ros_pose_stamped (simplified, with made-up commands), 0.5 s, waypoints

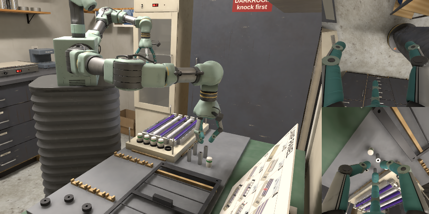R 499 -485 973, 0 1 -100, -90 43 0, 27, tips 0 -21 147, 18 11 146, -19 11 147. L 394 376 1141, 0 0 -100, 0 -100 0, 142, tips 0 82 147, 71 -41 147, -71 -41 147. Base. Camera 173 -1279 1359, 19 93 -30, 98 -19 2
right_pose: {position: {x: 0.4987, y: -0.4851, z: 0.9733}, orientation: {x: -0.535, y: 0.845, z: 0.004, w: 0.002}}
right_gripper: {position: 0.0268}
right_thumb: {thumb_x: 0.0000, thumb_y: -0.0214, thumb_z: 0.1466}
right_index: {index_x: 0.0183, index_y: 0.0105, index_z: 0.1463}
right_middle: {middle_x: -0.0188, middle_y: 0.0108, middle_z: 0.1469}
left_pose: {position: {x: 0.3939, y: 0.3762, z: 1.1411}, orientation: {x: 1.000, y: 0.000, z: -0.001, w: 0.000}}
left_gripper: {position: 0.1421}
left_thumb: {thumb_x: 0.0000, thumb_y: 0.0820, thumb_z: 0.1466}
left_index: {index_x: 0.0711, index_y: -0.0410, index_z: 0.1465}
left_middle: {middle_x: -0.0711, middle_y: -0.0410, middle_z: 0.1465}
base: {forward: 0.0000, left: 0.0000, turn_left: 0.000}

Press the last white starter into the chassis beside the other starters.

right_pose: {position: {x: 0.5182, y: -0.5009, z: 0.9202}, orientation: {x: -0.535, y: 0.845, z: -0.002, w: 0.001}}
right_gripper: {position: 0.0271}
right_thumb: {thumb_x: 0.0000, thumb_y: -0.0212, thumb_z: 0.1466}
right_index: {index_x: 0.0180, index_y: 0.0102, index_z: 0.1463}
right_middle: {middle_x: -0.0186, middle_y: 0.0111, middle_z: 0.1470}
left_pose: {position: {x: 0.3937, y: 0.3763, z: 1.1411}, orientation: {x: 1.000, y: 0.000, z: -0.001, w: 0.000}}
